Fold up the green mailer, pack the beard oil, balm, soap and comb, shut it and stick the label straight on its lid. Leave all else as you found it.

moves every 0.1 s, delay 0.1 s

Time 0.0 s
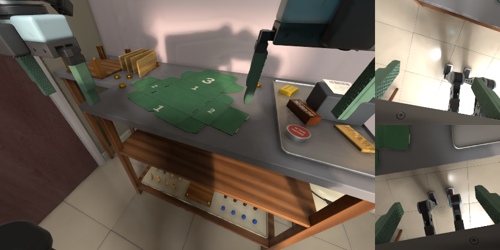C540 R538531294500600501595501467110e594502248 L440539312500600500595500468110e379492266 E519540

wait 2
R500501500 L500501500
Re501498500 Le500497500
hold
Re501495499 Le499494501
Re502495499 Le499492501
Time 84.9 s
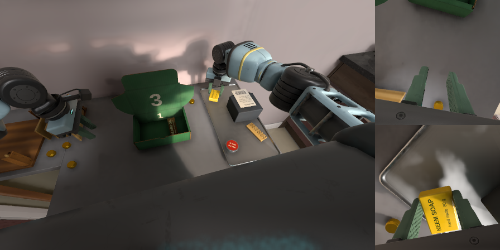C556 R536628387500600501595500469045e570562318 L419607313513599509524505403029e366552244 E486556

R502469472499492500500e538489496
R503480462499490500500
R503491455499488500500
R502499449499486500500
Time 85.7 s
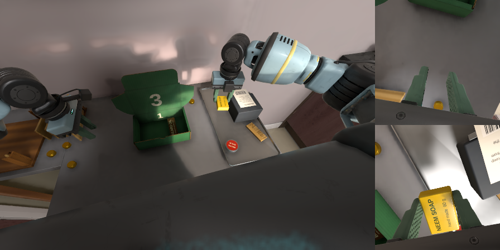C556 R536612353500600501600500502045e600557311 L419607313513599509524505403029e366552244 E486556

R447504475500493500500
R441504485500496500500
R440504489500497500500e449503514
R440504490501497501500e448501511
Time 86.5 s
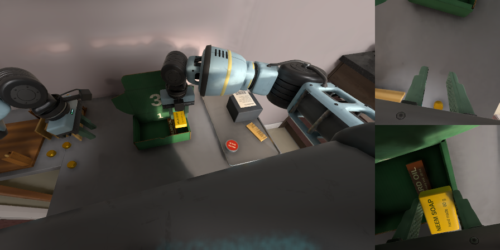C556 R484615336500600502598499518045e556562318 L419607313513599509524505403029e366552244 E486556

R440503490501497501500e442497491
R450503491501497500500
R473501495
hold
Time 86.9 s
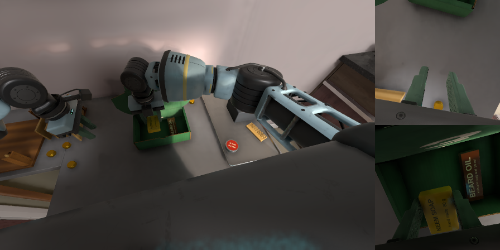C556 R462617332500600503597499522045e536561315 L419607313513599509524505403029e367552244 E486556

hold
R501500501500500501500
hold
hold
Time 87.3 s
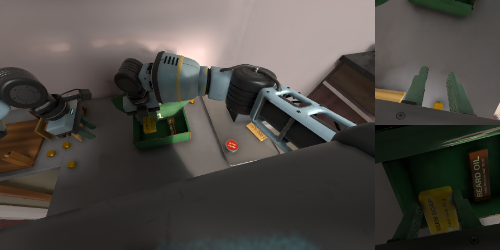C556 R461617333499600503597500522045e537561315 L419607313513599509524506403029e366552244 E486556

R498509510
R496519518
R497528513
R498532504
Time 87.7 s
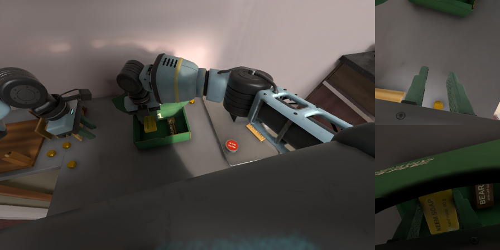C556 R460622337499600503597500522045e533564313 L419607313513599509524505403029e366552244 E486556

R500533500
R500529500
R500522500
R500515500
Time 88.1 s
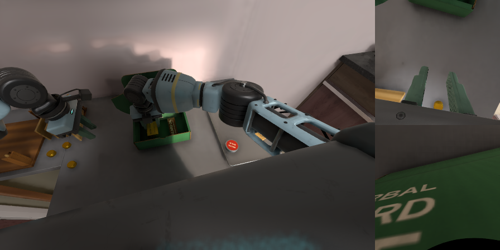C556 R460635338499600503597500522045e532569311 L419607313513599509524506403029e366552244 E486556

R500507500
hold
hold
R500500500500500500513
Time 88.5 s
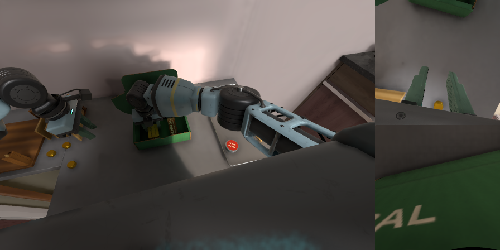C556 R460639338499600503597500523045e531571310 L419607313513599509524506403029e366552244 E486556

hold
R500500500
hold
R500491500e502493504
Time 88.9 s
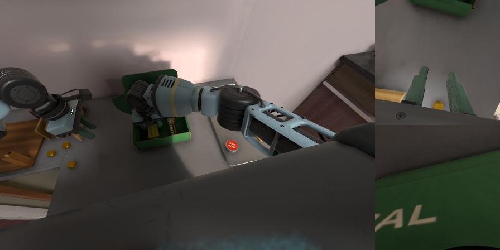C556 R460639338499600503597500523058e531571310 L419607313513599509524505403029e366552244 E486556

R500476500e504485507
R501461501
R501451500
R512455497500495500503
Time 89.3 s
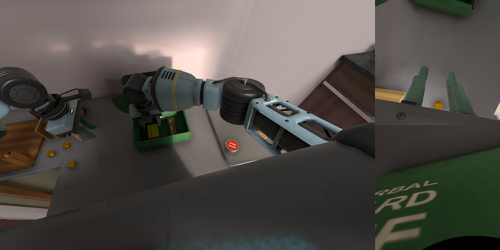C556 R460626338499600503597500522058e534564313 L419607313513599509524506403029e366552244 E486556

R532471492500487499500
R549488489499480499500e554495514
R557499487499476500500e561499510
R561505486499475499504e563501505
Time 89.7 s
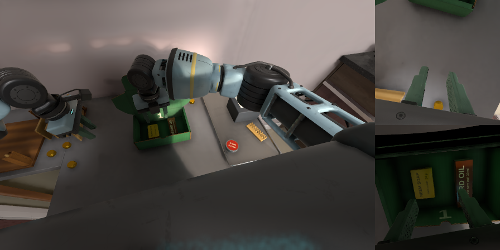C556 R475615334499600503590500543061e555560319 L419607313513599509524506403029e366552244 E486556

R562507485499475499500e562502500
R562507485499475499500e562500495
R561506485499475499500
R562506485499474499504
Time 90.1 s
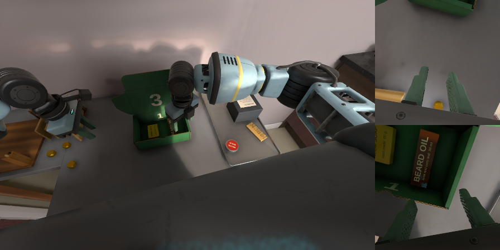C556 R502618328499600503568499573065e582560317 L419607313513599509524506403029e366552244 E486556

R561507485499474499500
R561507485499475499500
R561506486499475499500
R560505486499475499505e553489467
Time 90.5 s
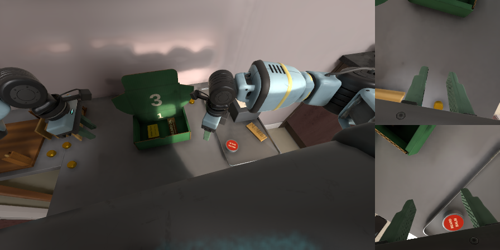C556 R528620321499600502535499594069e608559306 L419608313513599509524506403029e366552244 E486556

R561505485499475499500e551487462
R546504489499481499500e538491468
R521502495499491499500e516496485
hold
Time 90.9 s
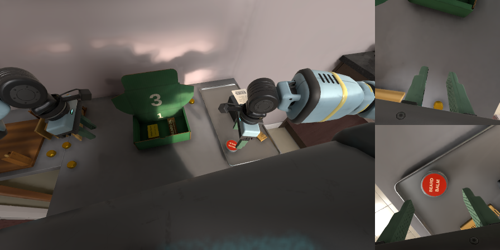C556 R550622316500600500505500600074e623555294 L418607313513599509524506403029e366552244 E486556

hold
R500500500500500500500
hold
R500500500
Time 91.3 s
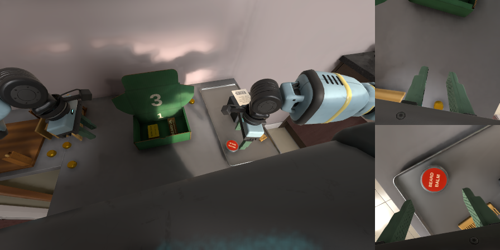C556 R551622316500600500503500600074e623555293 L419608313513599509524505403029e366552244 E486556

hold
R498502500
R493514499
R488527499
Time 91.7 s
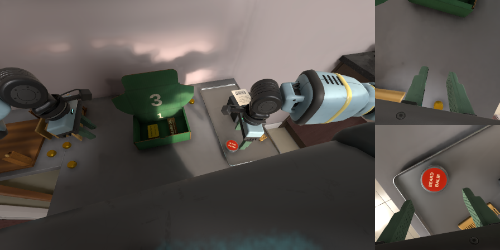C556 R550622316500600500503500600074e623555294 L419608313513599509524505403029e366552244 E486556

R490531499
R495529500
R499522500
R500515500500500500489
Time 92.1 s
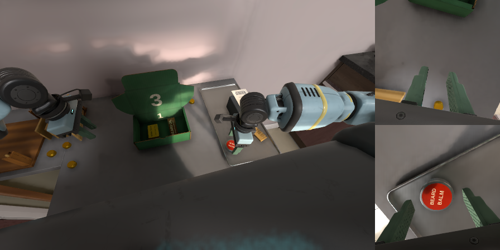C556 R547635315500600500504500600074e619561296 L419608313513599509524505403029e366552244 E486556

R500507500
hold
hold
R500500500500500500490
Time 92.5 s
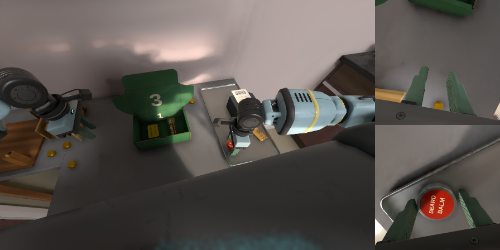C556 R547639315500600500503500600063e618563297 L419608313513599509524506403029e366552244 E486556

hold
R500498500500500500497
R500488500
R500474500
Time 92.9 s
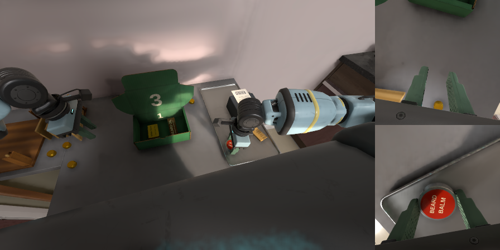C556 R547638315500600500503500600055e618563297 L419608313513599509524506403029e366552244 E486556

R500460500e504481501
R498452501500501500500
R486457503500506500500
R472468505500512500500
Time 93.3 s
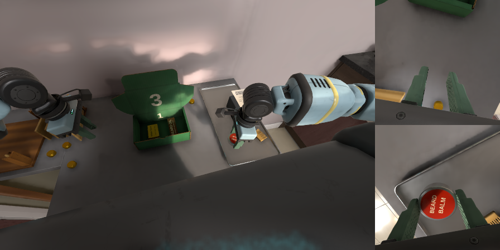C556 R546622315500600500504500600055e620556297 L419608313513599509524505403029e366552244 E486556

R457484509500519500500
R445496511500524500500
R441502512500526500500e444507531
R440503512501526501500e443506526
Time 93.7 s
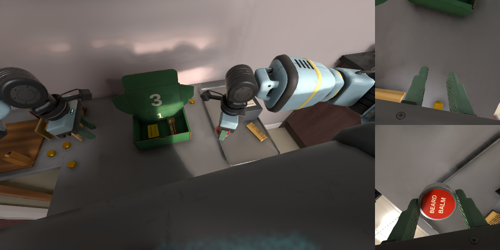C556 R529614319500600500531500595055e605556308 L419608313513599509524505403029e366552244 E486556

R441503512501526501500e443506520
R441503511501526501500
R441502512501526501500
R441504512501526500500
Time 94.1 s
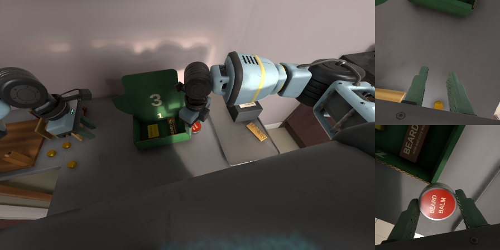C556 R499615325499600502569499573055e573560318 L419607313513599509524506403029e366552244 E486556

R440503512501527501500
R440503512501526501500e440501497
R441503512501526501500e439498492
R445502512501525501500
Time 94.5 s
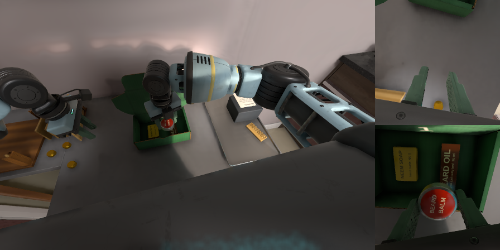C556 R473616330500600502592499540055e546561317 L419608313513599509524505403029e366552244 E486556

R466502507501515501500
R489501503501505501500
hold
hold
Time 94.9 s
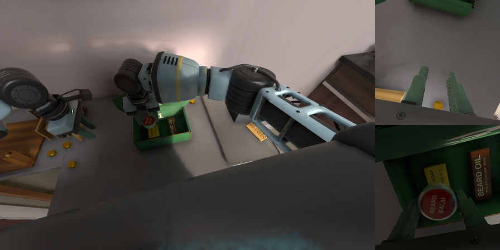C556 R461617332500600503598500522055e537561315 L419608313513599509524505403029e367552244 E486556

hold
hold
R500515502
R499530504
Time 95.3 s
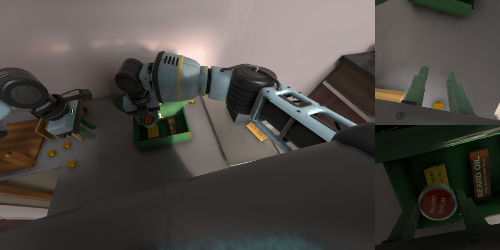C556 R461617333499600503597500522055e537561315 L419608313513599509524506403029e366552244 E486556

R499535503
R500530501
R500523500
R500515500
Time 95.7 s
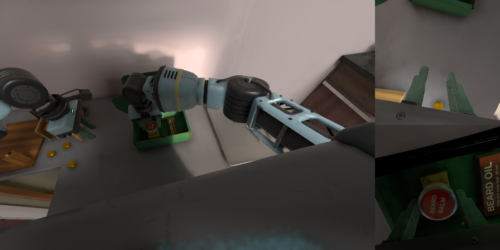C556 R461632334499600503597500522055e535569312 L419608313513599509524505403029e366552244 E486556

R500507500
hold
R500501500
hold
R500501500500500500514
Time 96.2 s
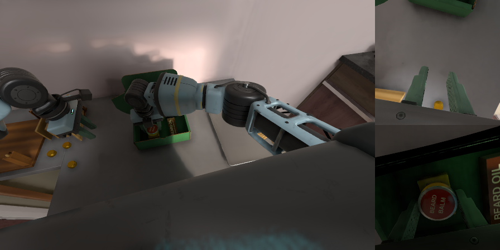C556 R461634334499600503597500522055e535570312 L418608313513599509524506403029e366552244 E486556

hold
hold
hold
R500497500
R500485500e502490505
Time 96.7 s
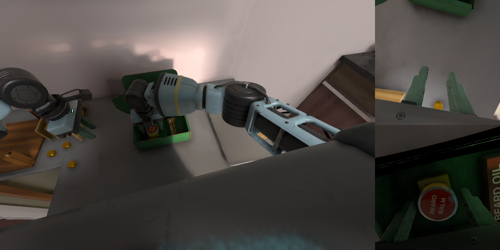C556 R461635334499600503597500522069e535570312 L419608313513599509524505403029e366552244 E486556

R500471500e503483507
R503459500e506479508
R508455500500500500497e511478509
R528469501500498500497
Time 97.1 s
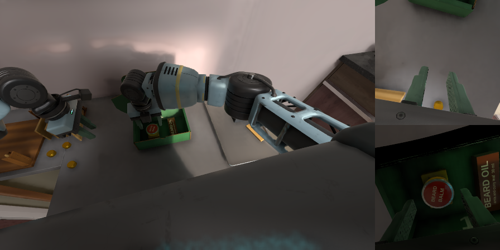C556 R462620334499600504597500522069e538561315 L419607313513599509524506403029e366552244 E486556

R547487502499496499497
R558498503499496499500
R559501502499496500500e559501505
R559502501499496500500e558499501
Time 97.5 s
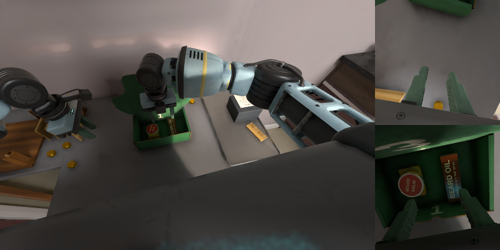C556 R479614334499600503596500527065e555560319 L419608313513599509524505403029e366552244 E486556

R559501501499496499496e556498496
R559502501499496499500e555498492
R558501502499496500500
R558502502499496499500
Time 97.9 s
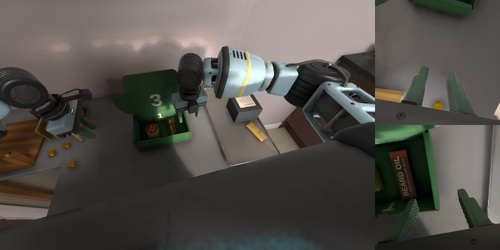C556 R508615335499600503594500533061e586560316 L419608313513599509524506403029e366552244 E486556

R557500502499496499495
R558501502499496500500
R558501502499496500500e547492475
R557501501499496499500e544490473
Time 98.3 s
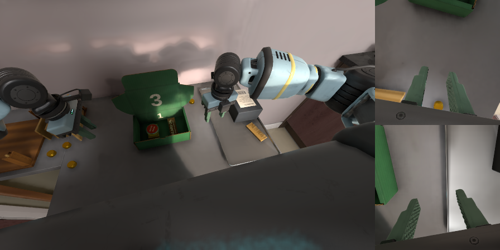C556 R533615336499600501592500539056e608557306 L419608313513599509524506403029e366552244 E486556

R557501502499496499496e540491471
R557501502500496500500e538491468
R557500502500496500500
R558501501499496499500
